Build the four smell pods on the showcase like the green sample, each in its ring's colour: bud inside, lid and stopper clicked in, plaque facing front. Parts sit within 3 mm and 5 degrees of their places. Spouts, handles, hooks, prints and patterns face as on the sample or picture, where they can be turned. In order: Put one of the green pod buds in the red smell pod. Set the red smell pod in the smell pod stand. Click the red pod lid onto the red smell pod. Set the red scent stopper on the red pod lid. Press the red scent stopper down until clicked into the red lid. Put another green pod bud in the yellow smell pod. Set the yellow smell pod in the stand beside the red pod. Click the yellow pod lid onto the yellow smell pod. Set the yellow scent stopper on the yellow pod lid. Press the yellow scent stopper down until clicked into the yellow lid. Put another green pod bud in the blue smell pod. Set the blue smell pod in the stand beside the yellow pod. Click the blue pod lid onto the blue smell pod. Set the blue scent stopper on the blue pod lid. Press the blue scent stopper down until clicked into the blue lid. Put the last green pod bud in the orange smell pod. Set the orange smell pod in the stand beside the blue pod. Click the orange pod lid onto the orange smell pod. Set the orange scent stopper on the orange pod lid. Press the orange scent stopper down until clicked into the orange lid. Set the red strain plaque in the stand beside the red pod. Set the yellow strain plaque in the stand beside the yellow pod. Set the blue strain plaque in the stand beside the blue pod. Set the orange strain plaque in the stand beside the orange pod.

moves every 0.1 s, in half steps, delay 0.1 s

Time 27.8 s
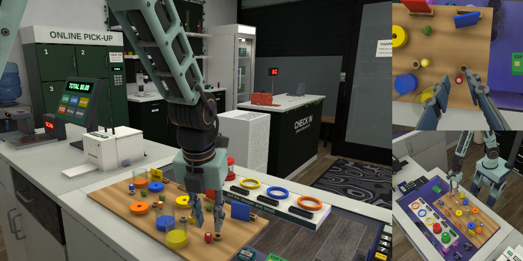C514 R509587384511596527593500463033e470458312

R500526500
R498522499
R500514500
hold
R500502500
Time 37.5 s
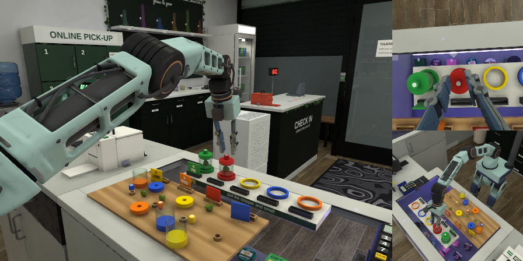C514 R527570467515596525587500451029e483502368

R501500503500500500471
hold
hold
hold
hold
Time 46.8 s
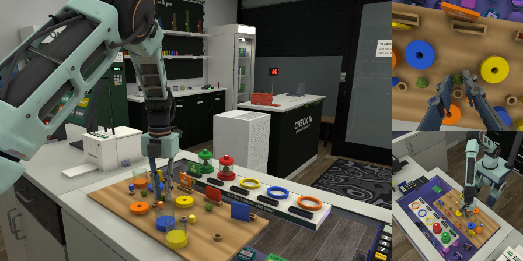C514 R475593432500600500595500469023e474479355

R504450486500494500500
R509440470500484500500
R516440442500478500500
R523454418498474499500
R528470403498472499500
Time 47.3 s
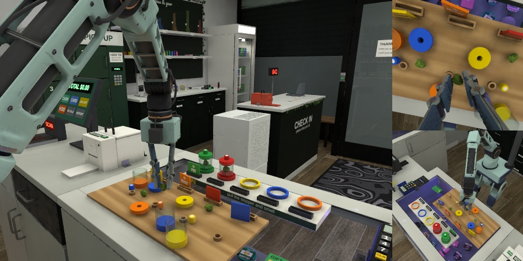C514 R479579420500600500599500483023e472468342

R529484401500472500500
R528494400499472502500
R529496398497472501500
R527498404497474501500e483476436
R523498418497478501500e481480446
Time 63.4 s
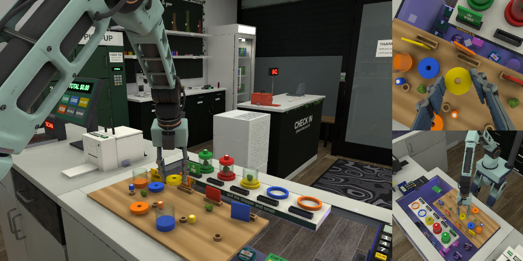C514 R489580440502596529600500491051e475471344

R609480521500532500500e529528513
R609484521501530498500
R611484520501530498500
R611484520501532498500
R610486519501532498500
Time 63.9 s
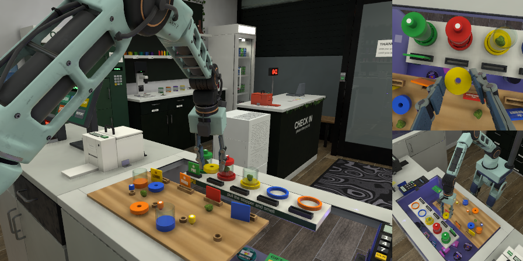C514 R516575445509596527594501465051e481478348

R605486519501530498500
R596488518501528498500
R571496515501520498500
R544500508501512498500
R520500505501506498500
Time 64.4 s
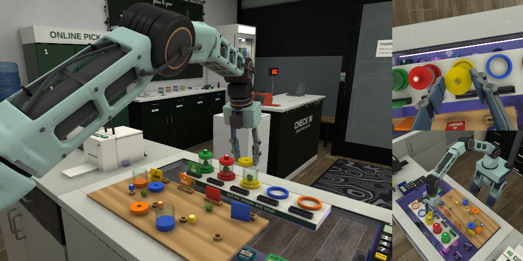C514 R543572450516596523581501442051e488494358

R506498501
R500500500499502497500
hold
hold
R500510500
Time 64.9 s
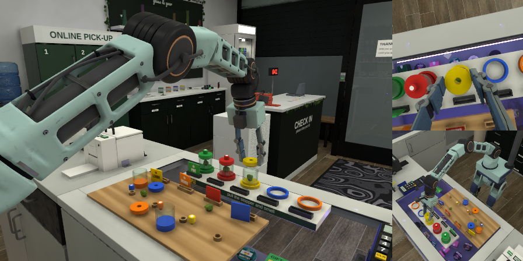C514 R544572450518596523580500439051e488494358

R500524500
R500528500
R500526500
R500526500
R500530500
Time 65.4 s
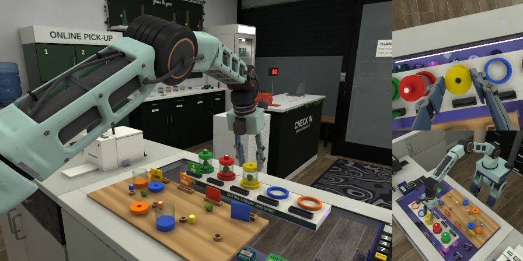C514 R544578450518596523580500440051e488495359

R500540500
R500550500
R500550500
R500546500
R500532500
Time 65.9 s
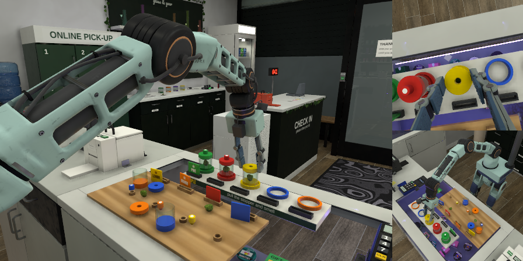C514 R544578450519595525580500440051e489495358

R500518500
R500504500
R500494500
R500492500
hold
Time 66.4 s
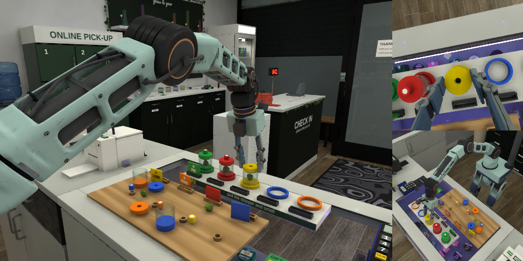C514 R544578450518596523580500440051e488496359

hold
R500498500
hold
hold
hold
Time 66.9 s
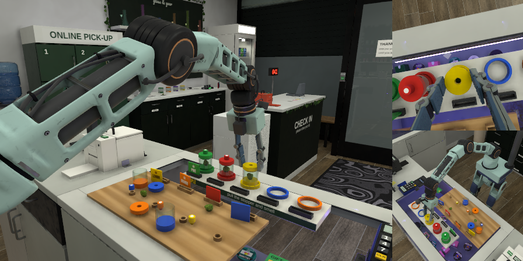C514 R544577450518596523580500440051e488495359

hold
hold
R498504499
R498510499500500500515
hold
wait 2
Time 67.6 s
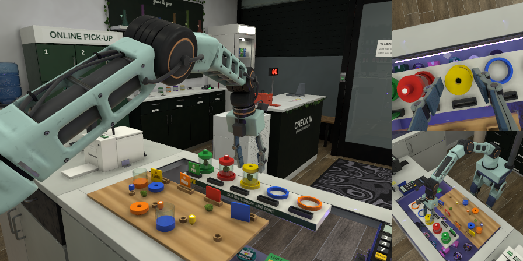C514 R544578450518596523580500440066e488495359

R500498500
R500488500
R498478496
R480472479
R459476459
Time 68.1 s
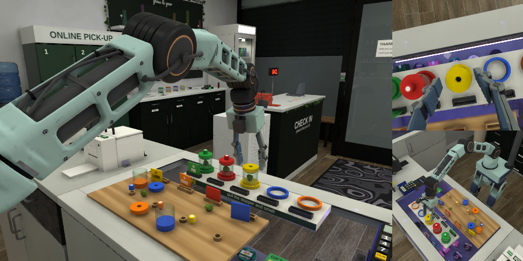C514 R543574448518596523580500440066e487491357

R440488441e476420439
R428504426500498500467e470420433
R425516420e462426440
R425520422499500502500
R424524421
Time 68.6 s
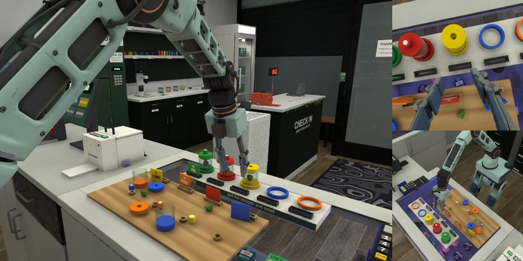C514 R525575430518595524580500440042e478471341

R422524420
R423524423
R426524425
R431526428
R439526438
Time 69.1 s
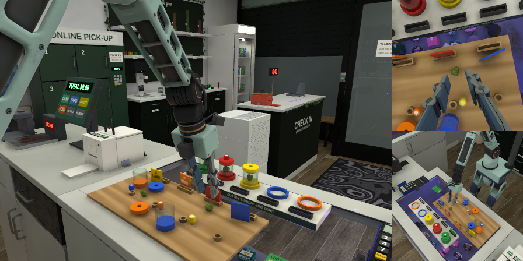C514 R505582409518595524580500440033e464459330

R455524454
R474520473
R488512488
hold
hold
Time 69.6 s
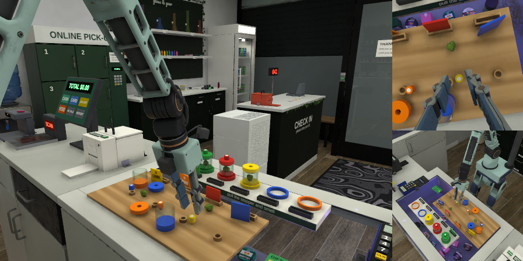C514 R498586402518596524580500440033e460458328

hold
hold
hold
R500502500
hold
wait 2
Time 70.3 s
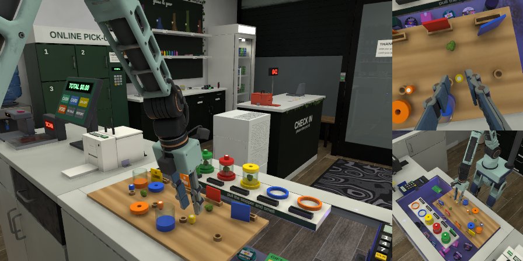C514 R498586402518596523580500440033e461458328

R502508501
R503516502
R503524502
R503526502
R502522501
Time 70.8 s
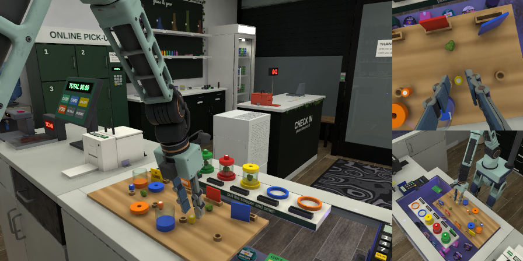C514 R499591403518596523580500440033e463459331

R500514500
R498508499502500501500
hold
hold
R500500500500500500475
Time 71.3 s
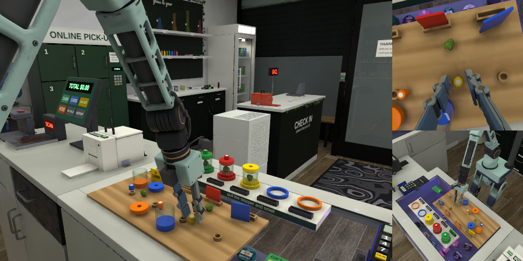C514 R499593403517596524580501440033e464460332

hold
hold
hold
hold
hold
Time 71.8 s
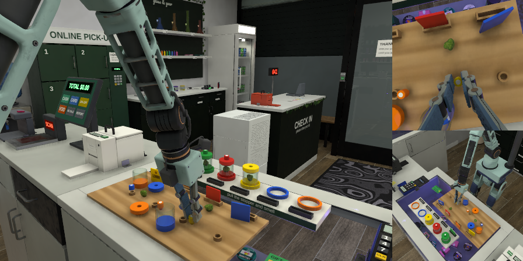C514 R499593403517596524580501440016e464460332

hold
hold
R502486501
R504472505
R519458519
R536454538
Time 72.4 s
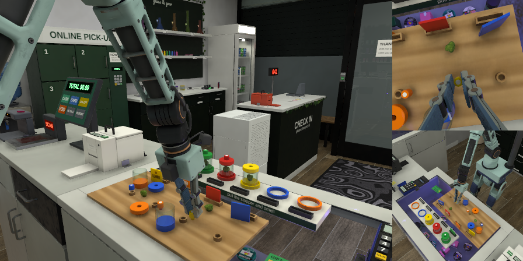C514 R500589403517596524580501440016e463459330

R555456556
R567462571498500499500
R574468575
R574470575e549540534
R573472577
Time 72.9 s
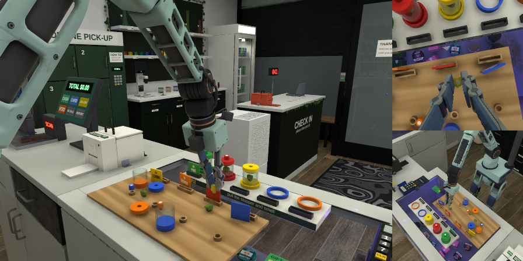C514 R516578420517596522580500440016e471464335

R575472578
R575472578
R573472577
R572476571
R566478568
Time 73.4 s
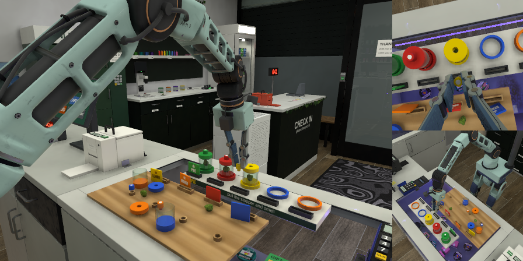C514 R537570443516596522580500440016e485484351

R549488551
R530492532
R514496515
R504498505
hold
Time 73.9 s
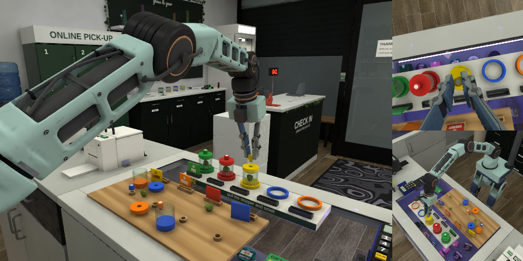C514 R544568450517596523580500440016e488494358

hold
R500510500
R500520500
R500524500
R501520498
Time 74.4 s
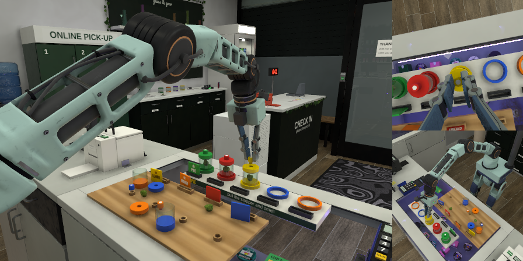C514 R544571450517596523580500440016e488495358

R501518498
R500520500
R500524500
R498532499
R500542500
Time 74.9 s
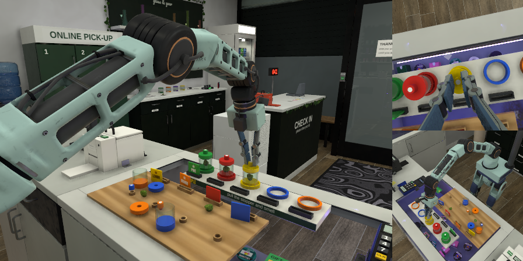C514 R544574450518595525580500440016e488495358

R500548500
R500550500
R500546500
R500534500
R500520500
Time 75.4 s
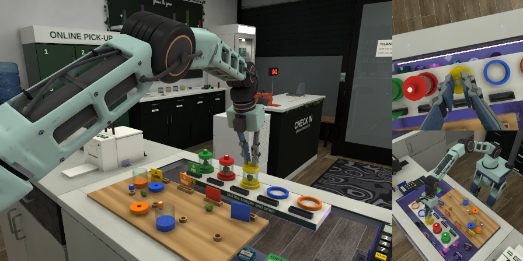C514 R544574450519595525580500440016e488495358

R500506500
R500496500
R500494500
R499494502
hold
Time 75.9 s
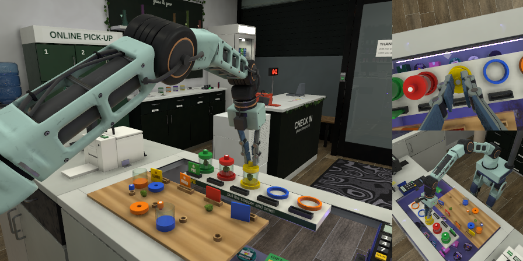C514 R545573450518596523580500440016e488495358

hold
hold
hold
R500504500
R500508500500500500513
hold
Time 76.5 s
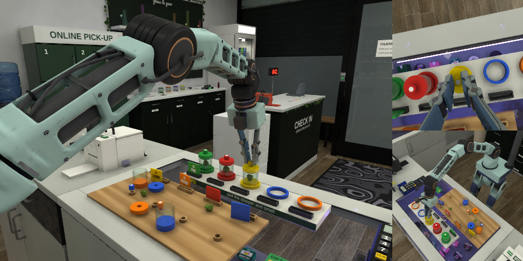C514 R544574450517596523580500440016e488495359

hold
hold
R500498500
R500490500
R502480501
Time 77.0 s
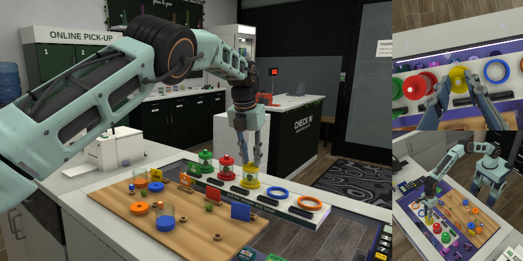C514 R544574450518596523580500440029e488495359

R502478504
R504484505
R504490505
hold
hold
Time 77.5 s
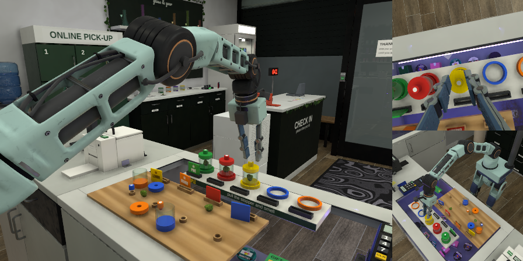C514 R545569451517596523580500440030e488496359

R500500500500500500471
hold
hold
hold
hold
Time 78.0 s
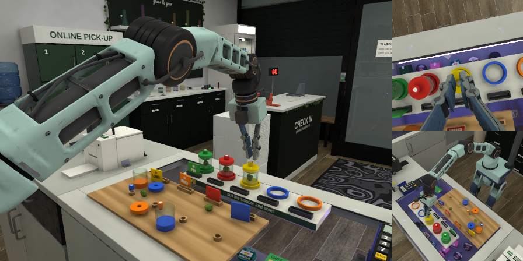C514 R545569451517596523580500440000e488496359

hold
R500502500
R500508500
R500514500
R500518500
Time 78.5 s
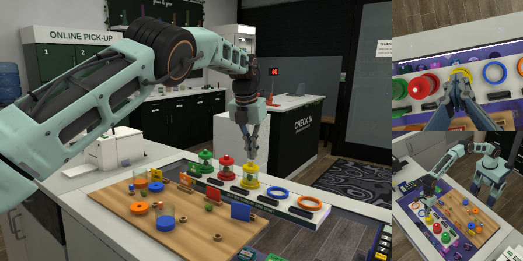C514 R545571451517596523580500440000e488496360

R500518500
R498522499
R500534500
R500544500
R500556500
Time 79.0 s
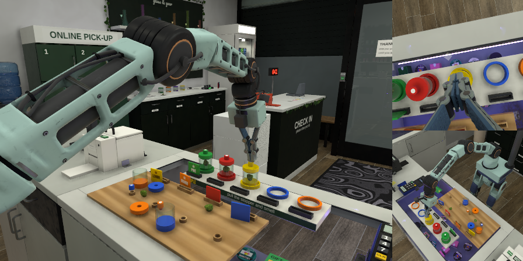C514 R545572451518595524580500440000e488496359

R500564500
R500568500
R500568500
R500566500
R500556500
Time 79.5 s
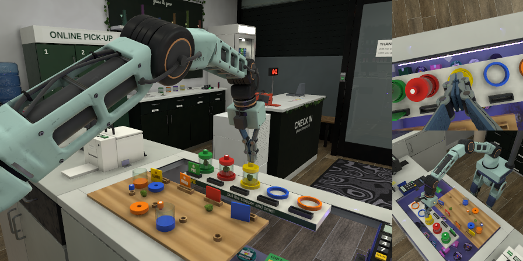C514 R545572451519595526580500440000e488496359

R500540500
R500522500
R500504500
R500492500
R500482500500500500523
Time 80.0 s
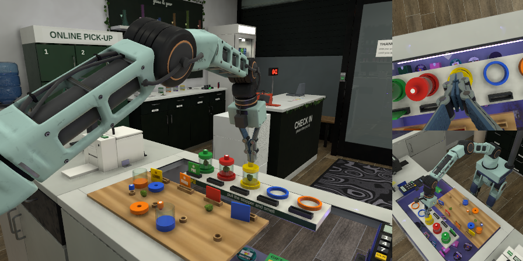C514 R545572451517596523580500440000e488496359

R500482500
hold
hold
hold
hold
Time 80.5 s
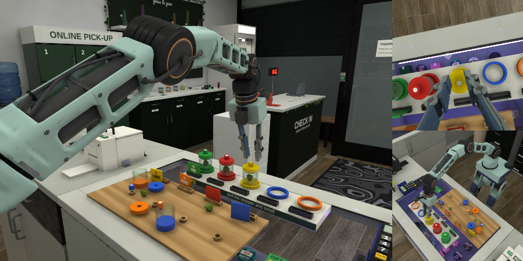C514 R545569451518596524580500440029e488495359

R498502499
R498510496
R495518492e507496492
R496522495e507500492
R498520499
hold
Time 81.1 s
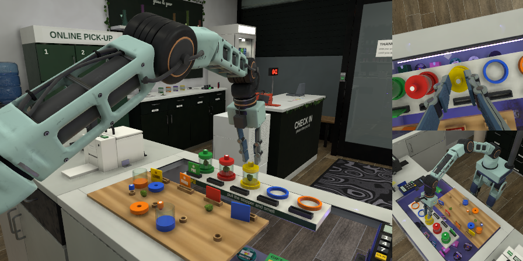C514 R544573450518596524580500440029e489495358

R500504500
hold
R500502500500500500479
hold
hold
hold
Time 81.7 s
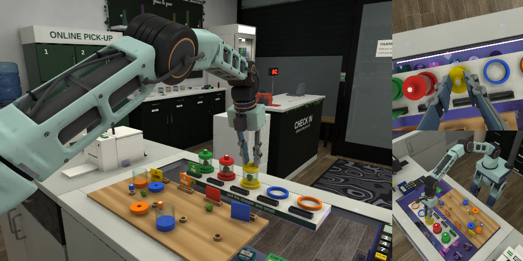C514 R544574450518596524580500440017e489495358

hold
hold
R500498500
R500494500
R500492500
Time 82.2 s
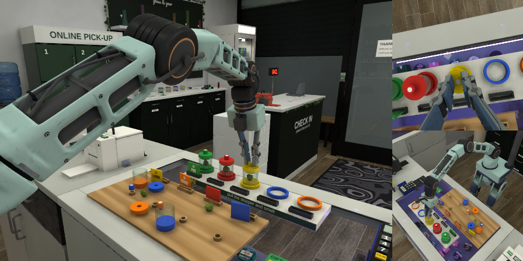C514 R544574450518596524580500440016e489495358

hold
hold
hold
hold
hold
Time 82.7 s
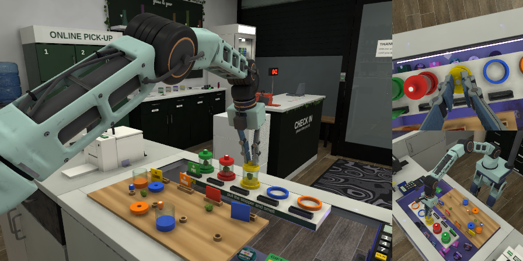C514 R544573450518596524580500440016e488495358

hold
R500504500
R500506500500500500516
R500506500
hold
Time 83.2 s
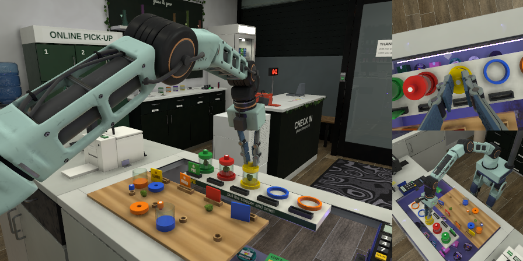C514 R544574450518596524580500440024e489495358

hold
R500498500
R500488500
R497478498
R480476483497498501500
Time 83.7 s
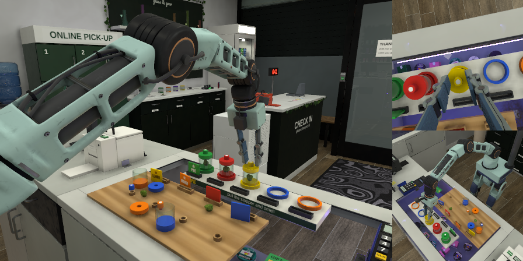C514 R544572450518596524580500440032e488494358

R462484466495496504500
R445500448491490506500
R433516436488484509503
R430528434485484510500
R430532434482484510500
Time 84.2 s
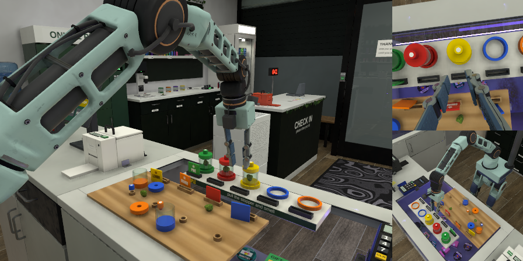C514 R531572438511598518585500447035e485484350

R431534437482482510500
R429536436482482510500
R437536441483484509500e498486485
R447534449486486508500
R463530464490490505500
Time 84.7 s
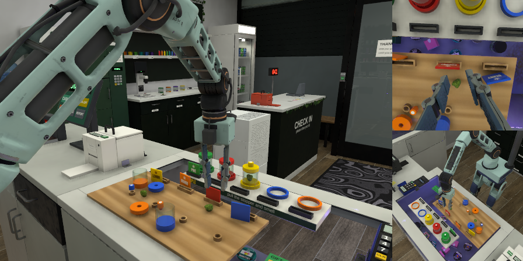C514 R512583420502600503592500462035e482476344

R477520479492494505500
R491510492
R498504499497500501500
hold
hold
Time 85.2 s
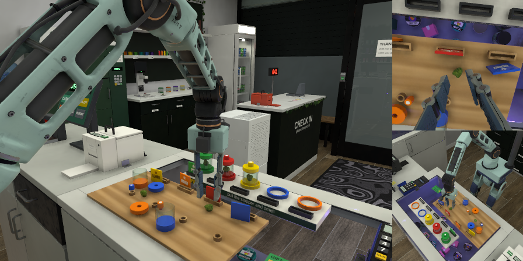C514 R509585418500600500593500464035e482476344

R502510501
R502520501
R499530502
R500532500
R500528500
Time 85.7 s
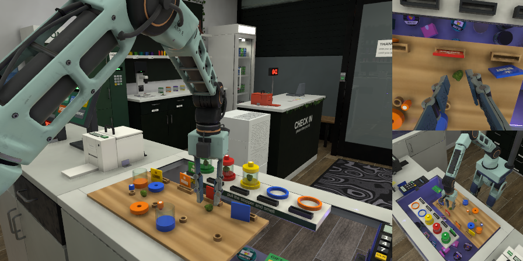C514 R510591418500600499593500464035e483478346

R500520500
R500510500502498501500
hold
hold
R499498502500500500487
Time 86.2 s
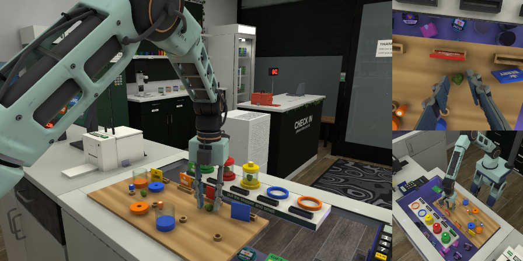C514 R510594418500600500594500465035e484479346

hold
R500500500
hold
hold
hold
R500490500
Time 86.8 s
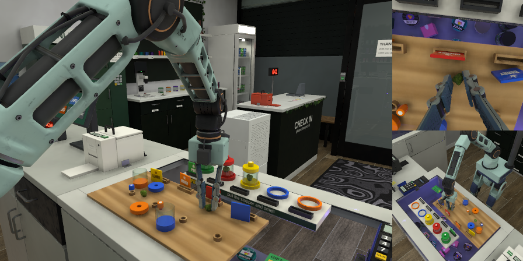C514 R510594418500600500594500465023e484479346

R497476498
R485462491500502500500
R470456480500504500500
R451452468500506500500
R436456459498508499500
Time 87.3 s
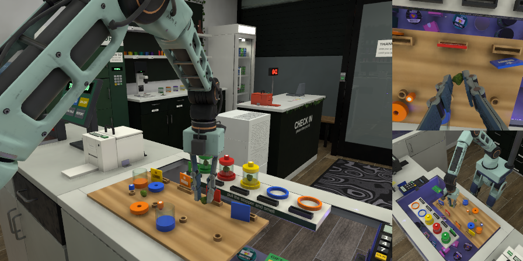C514 R503584414500600501593500462023e478471341

R427462454498508499500
R426468453500506500500
R430474453499506502500
R440484459497506501500
R458496472497504501500
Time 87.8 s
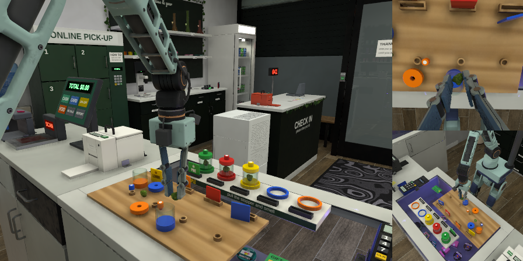C514 R485576402501600500590499457023e463459330

R474506485499502502500
hold
R498502499
hold
R500500500
